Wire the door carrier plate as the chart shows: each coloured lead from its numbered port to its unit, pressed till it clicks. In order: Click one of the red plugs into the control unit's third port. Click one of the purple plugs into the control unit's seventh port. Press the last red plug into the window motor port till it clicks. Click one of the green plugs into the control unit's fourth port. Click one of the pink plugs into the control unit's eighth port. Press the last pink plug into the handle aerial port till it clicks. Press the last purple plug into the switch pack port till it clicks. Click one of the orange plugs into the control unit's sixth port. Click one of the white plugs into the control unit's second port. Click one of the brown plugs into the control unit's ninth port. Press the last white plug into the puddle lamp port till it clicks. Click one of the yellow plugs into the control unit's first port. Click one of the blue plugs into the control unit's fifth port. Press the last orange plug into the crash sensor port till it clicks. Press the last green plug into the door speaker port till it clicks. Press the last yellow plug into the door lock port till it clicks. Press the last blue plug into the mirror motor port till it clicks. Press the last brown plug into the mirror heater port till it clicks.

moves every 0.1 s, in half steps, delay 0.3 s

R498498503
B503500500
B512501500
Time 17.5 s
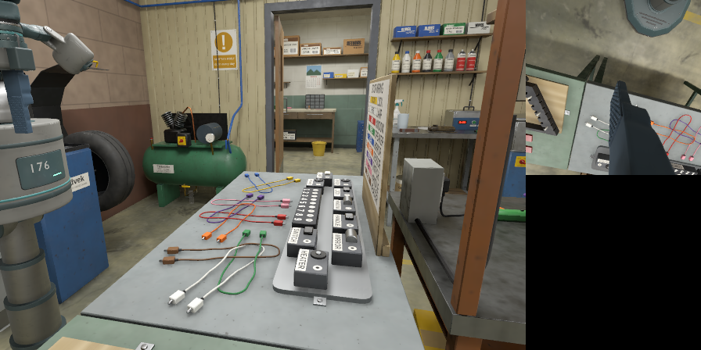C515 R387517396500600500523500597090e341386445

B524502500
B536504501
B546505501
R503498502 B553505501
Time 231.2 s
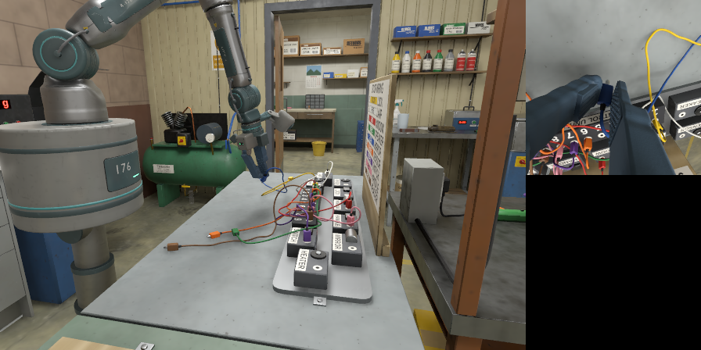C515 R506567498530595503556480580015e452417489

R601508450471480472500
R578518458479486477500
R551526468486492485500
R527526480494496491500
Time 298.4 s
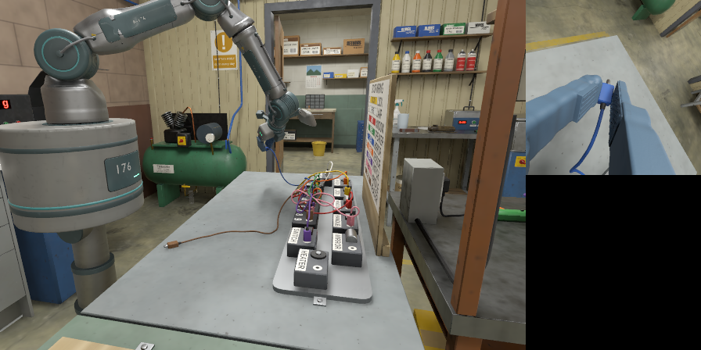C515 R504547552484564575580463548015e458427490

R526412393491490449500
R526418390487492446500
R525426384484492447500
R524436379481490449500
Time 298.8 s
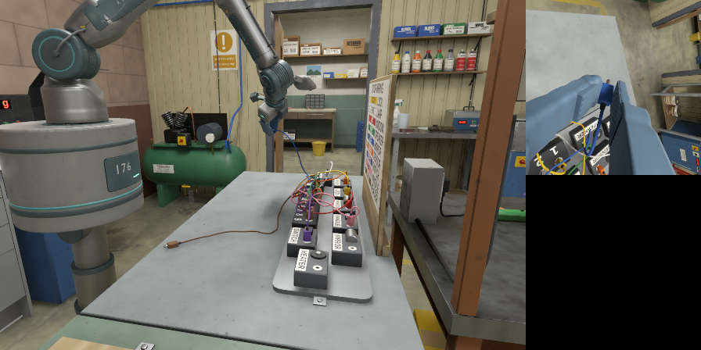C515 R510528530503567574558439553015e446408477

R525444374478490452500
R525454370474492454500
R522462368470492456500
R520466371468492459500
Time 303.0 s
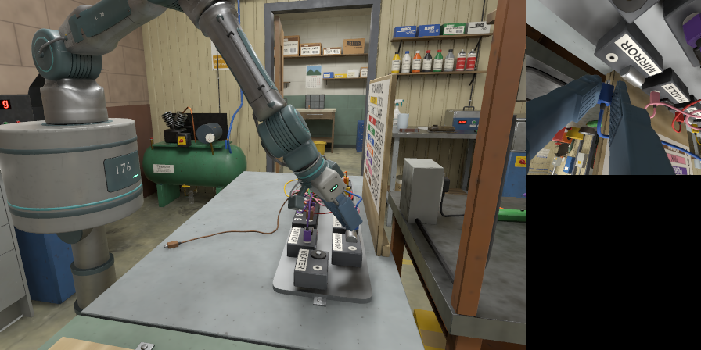C515 R546571408557579521468497595015e455447425

hold
hold
R498498503499500502500
hold
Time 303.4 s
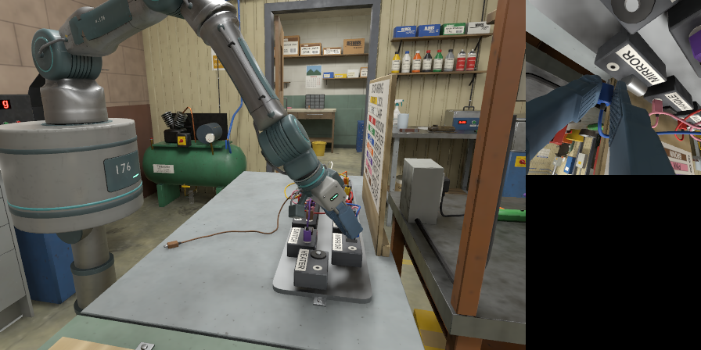C515 R546573407557579521469498595015e456449424

R498496503
R498498503
R495504504500502500500
R492512501
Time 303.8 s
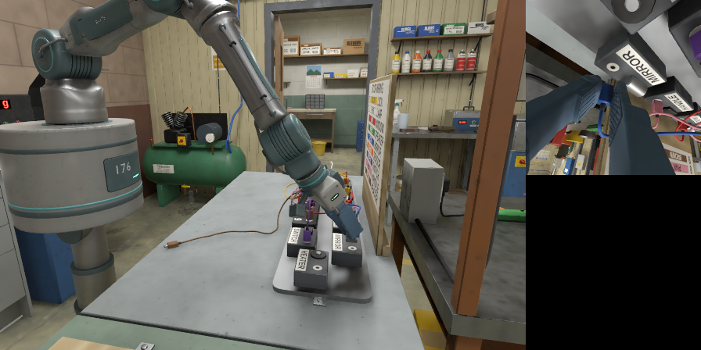C515 R546573407556580521469498595015e456449424

R493516502
R496516502
R498514503
R496516502
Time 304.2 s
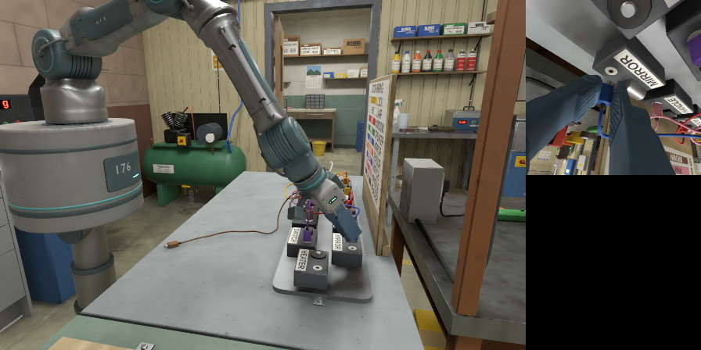C515 R546576407557580520469498595015e456451424

R496518505
R499520504
R499522504
R499526504
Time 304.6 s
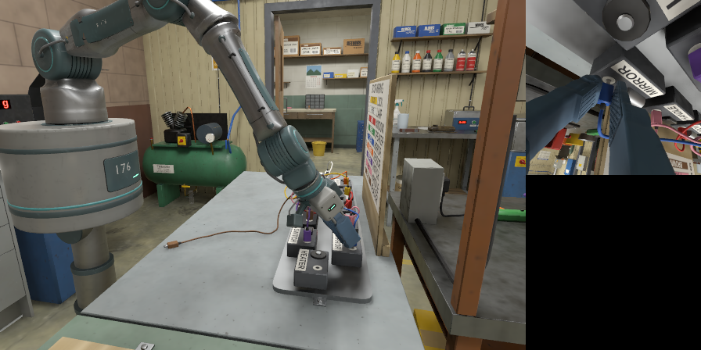C515 R546579407557580520469498595015e457454424

hold
R498516503
R498504503
R497494500
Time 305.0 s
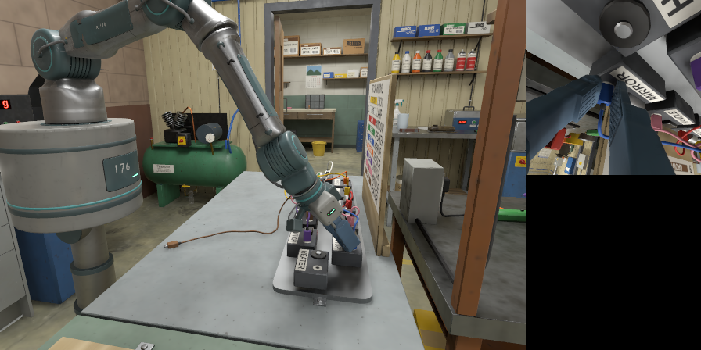C515 R546581408558579520469498595015e457456424

R497492500
hold
hold
R497492500498500499510
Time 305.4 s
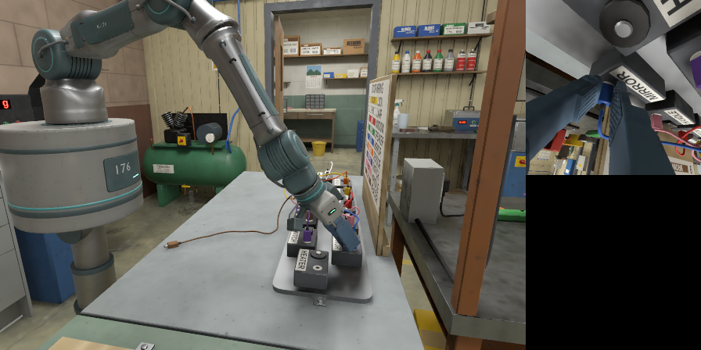C515 R546581408556580520469497595015e457455424

R497492500498500499506
hold
hold
R496494502
R493488500
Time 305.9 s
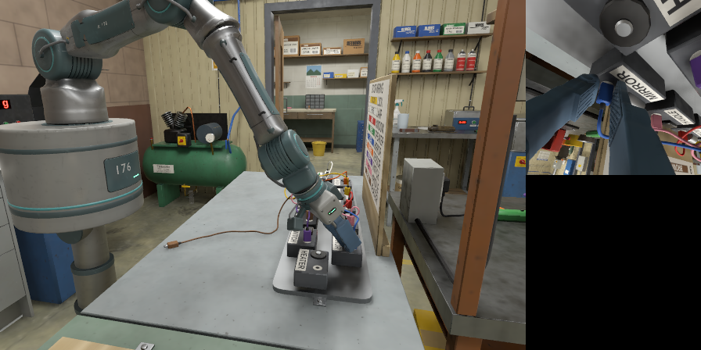C515 R546580408557580520469498595025e457454424

R482474497
R471456496
R457436498503500502500
R448420504508498506500
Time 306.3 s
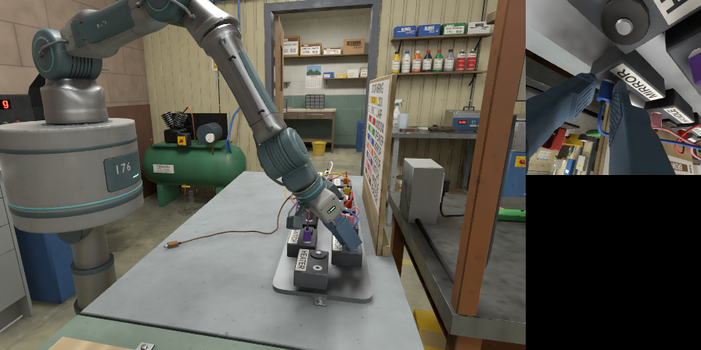C515 R545579407557580520469498595021e456451424

R438412514512496514500
R427414529516494522500
R413428541518494530503
R399452550518494540500
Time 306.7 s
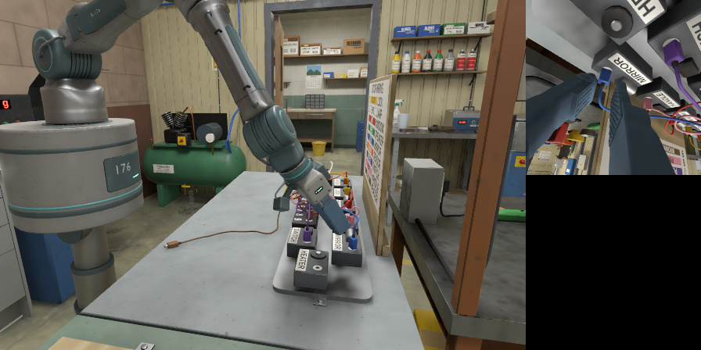C515 R536565407555580523469494595021e450435423

R386478558513494549500
R376498561510494557500
R372510560504492562500
R369518558495490568500
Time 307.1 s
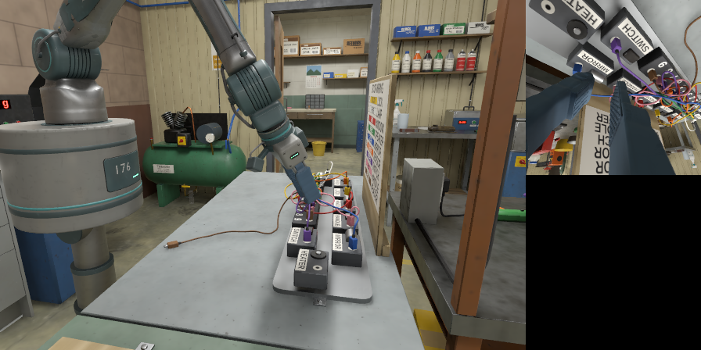C515 R517552415535587534470476592024e443422426

R367526557484486573500
R370532553473482574500
R376540548463476575500
R383548541455470569500
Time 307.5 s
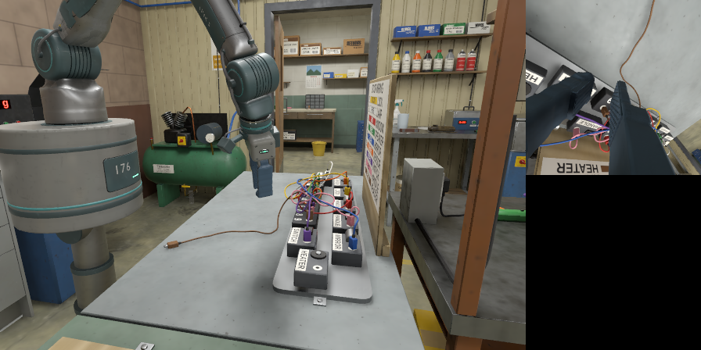C515 R491555427492593535479464591024e446420433

R394558534450464562500
R404566529448460554500
R419568520454462543500
R433564511463468530500
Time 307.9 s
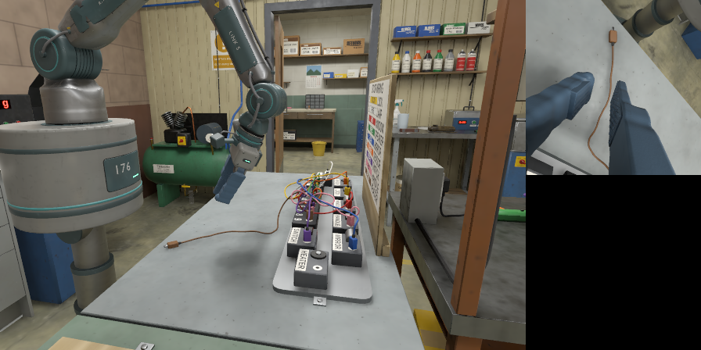C515 R466564436444583505477479595024e459431449

R452552502477478518500
R470536498490488507500
R485518497
R492506497
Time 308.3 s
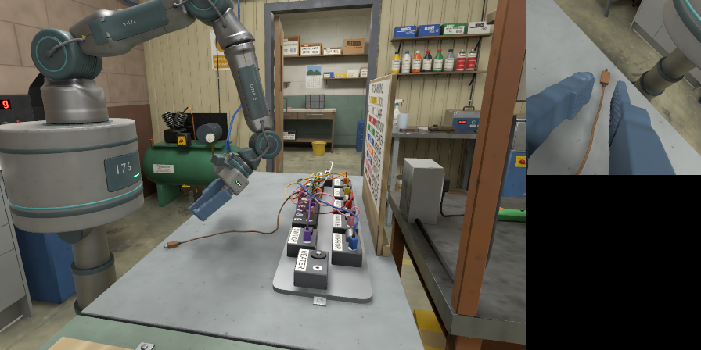C515 R451578440427560467458498591024e468451465

hold
R498500499500500500500
hold
hold
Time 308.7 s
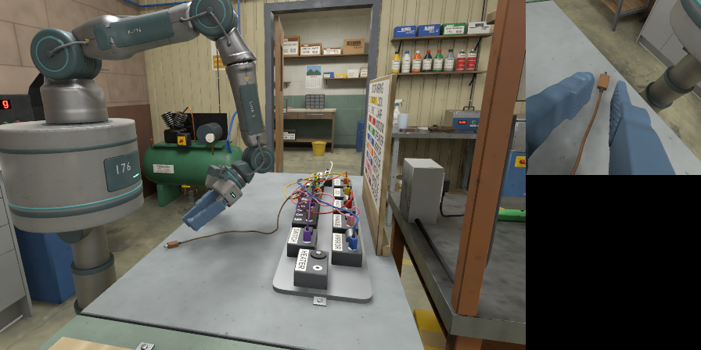C515 R448582439427558463455500589024e469454466

hold
R484508491500498500500
R471518482500496500500
R463526476500496500500
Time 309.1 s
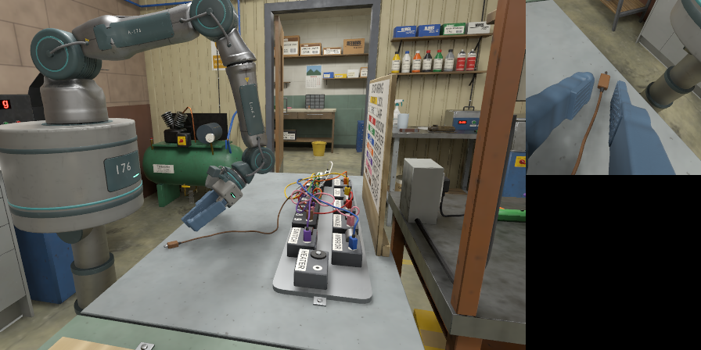C515 R448582439427557463455500589024e469454466

R463528476501496498500
R470524483500496500500
R480518493
R487516498
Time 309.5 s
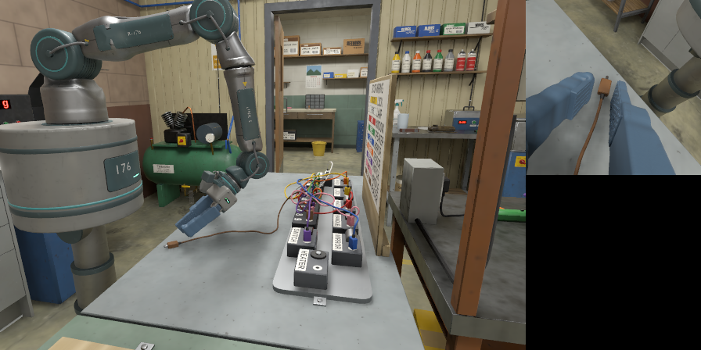C515 R443587435428557461453500588024e470458463

R492510497
R494506498
R493504500
hold
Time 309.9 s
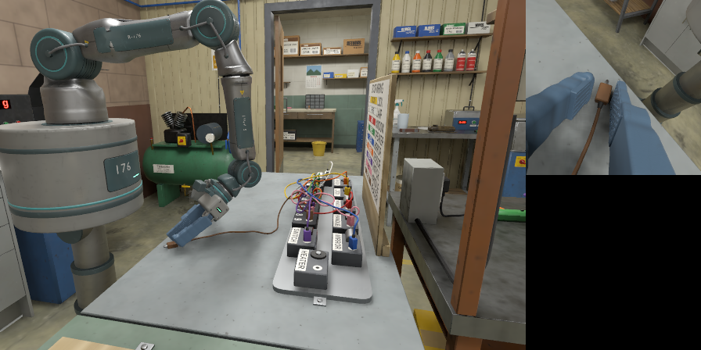C515 R439591434428557460451500587024e470461462

R494504501
hold
hold
R494504501501500498476
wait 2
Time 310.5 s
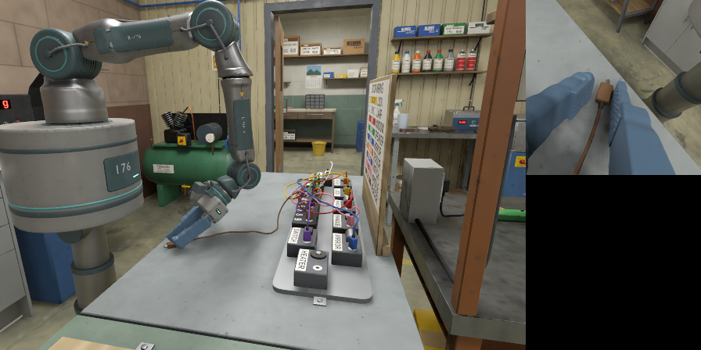C515 R439591434428557460451500587024e470461462

hold
hold
hold
R496492499
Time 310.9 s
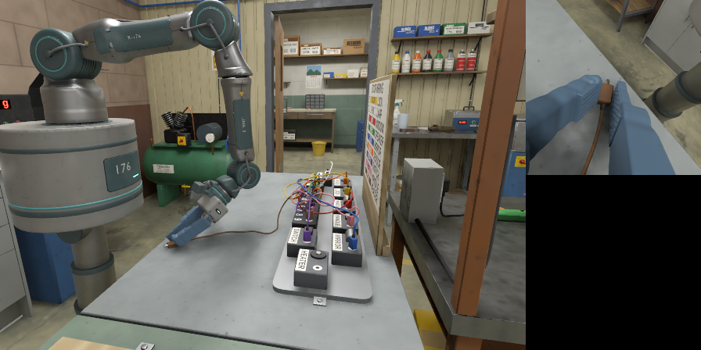C515 R439591434429557460451500587015e470461462

R500478500503502500500
R511454495507508498500
R527434490513516492500
R545420479523522485500
R560414469531528478500
R573418461537530470500
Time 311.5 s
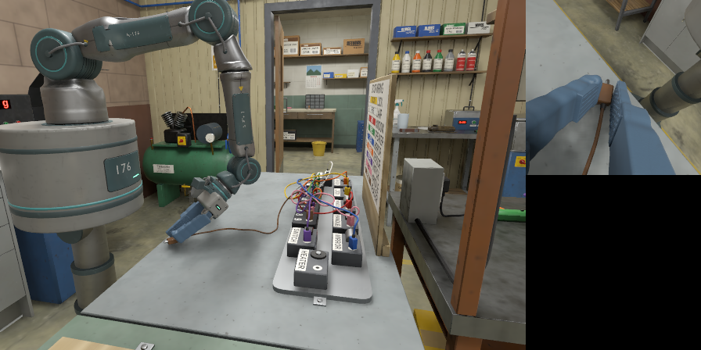C515 R441585433428560465454498589015e468451458

R582424456542526463500
R591434450543520457500
R600442447543516452500
R604452445539510447500
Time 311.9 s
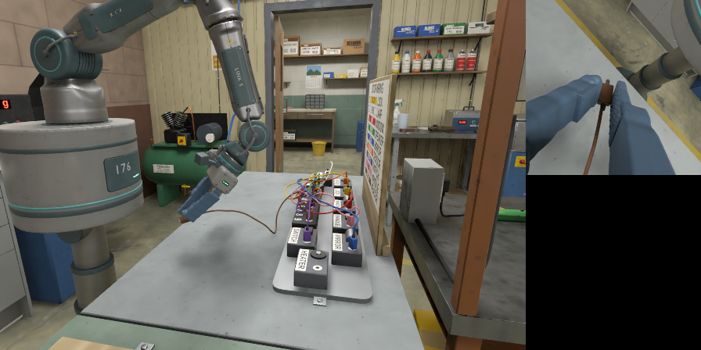C515 R454568426437578495470483594015e456430441

R608458443532504442500
R611464440525498442500
R612470438521496441500
R612480438515494442500
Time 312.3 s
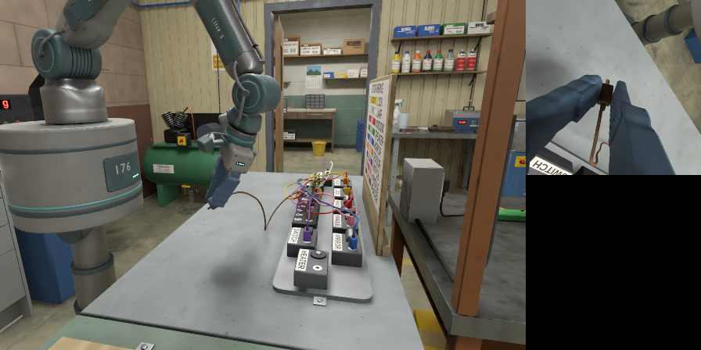C515 R476557415469592525469465589015e444423427

R609488439510492443500
R600508444507490443500
R588532450504490446500
R573560461503492452500
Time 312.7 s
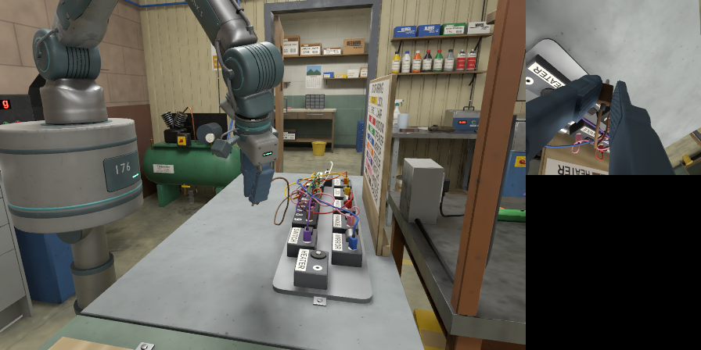C515 R499551401506592538452469582015e441427417

R558576471501494461500
R541580481501496471500
R529570487500498480500
R516550495
